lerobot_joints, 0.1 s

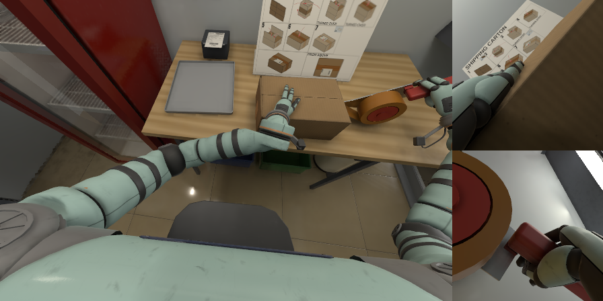R joints 17 39 36 81 125 -55 -89, 557 -537 140, 93 -6 -37, 34 56 75, 0, tips 16 55 90, 20 50 102, 5 31 81. L joints 54 1 -56 97 14 -98 91, 490 -145 55, 45 -13 -89, -86 23 -46, 25, tips 47 -87 63, 23 -120 82, 4 -129 86. Torso joints 229. Base. Camera 134 4 471, 43 5 -90, 9 -100 -1
{"right_j1.pos": 16.8, "right_j2.pos": 39.1, "right_j3.pos": 35.7, "right_j4.pos": 81.2, "right_j5.pos": 125.1, "right_j6.pos": -55.2, "right_j7.pos": -89.0, "right_grip.pos": 0, "right_thumb_x.pos": 15.8, "right_thumb_y.pos": 54.7, "right_thumb_z.pos": 90.3, "right_index_x.pos": 20.2, "right_index_y.pos": 49.8, "right_index_z.pos": 101.7, "right_middle_x.pos": 5.0, "right_middle_y.pos": 31.4, "right_middle_z.pos": 81.5, "left_j1.pos": 54.0, "left_j2.pos": 1.3, "left_j3.pos": -56.3, "left_j4.pos": 96.9, "left_j5.pos": 14.0, "left_j6.pos": -97.8, "left_j7.pos": 90.6, "left_grip.pos": 31, "left_thumb_x.pos": 47.5, "left_thumb_y.pos": -86.8, "left_thumb_z.pos": 62.5, "left_index_x.pos": 22.7, "left_index_y.pos": -120.3, "left_index_z.pos": 81.8, "left_middle_x.pos": 3.5, "left_middle_y.pos": -128.5, "left_middle_z.pos": 85.8, "t1.pos": 228.7, "forward.pos": 0.0, "left.pos": 0.0, "turn_left.pos": 0.0}

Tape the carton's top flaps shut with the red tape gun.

{"right_j1.pos": 16.2, "right_j2.pos": 38.4, "right_j3.pos": 35.3, "right_j4.pos": 82.5, "right_j5.pos": 124.5, "right_j6.pos": -52.9, "right_j7.pos": -86.4, "right_grip.pos": 0, "right_thumb_x.pos": 25.8, "right_thumb_y.pos": 69.6, "right_thumb_z.pos": 74.3, "right_index_x.pos": 16.8, "right_index_y.pos": 34.8, "right_index_z.pos": 94.8, "right_middle_x.pos": 7.4, "right_middle_y.pos": 23.7, "right_middle_z.pos": 67.5, "left_j1.pos": 54.0, "left_j2.pos": 1.3, "left_j3.pos": -56.6, "left_j4.pos": 96.3, "left_j5.pos": 14.1, "left_j6.pos": -97.6, "left_j7.pos": 90.4, "left_grip.pos": 29, "left_thumb_x.pos": 48.4, "left_thumb_y.pos": -85.9, "left_thumb_z.pos": 63.4, "left_index_x.pos": 23.5, "left_index_y.pos": -117.1, "left_index_z.pos": 85.2, "left_middle_x.pos": 3.0, "left_middle_y.pos": -124.5, "left_middle_z.pos": 90.6, "t1.pos": 228.5, "forward.pos": -0.1, "left.pos": 0.1, "turn_left.pos": 0.0}
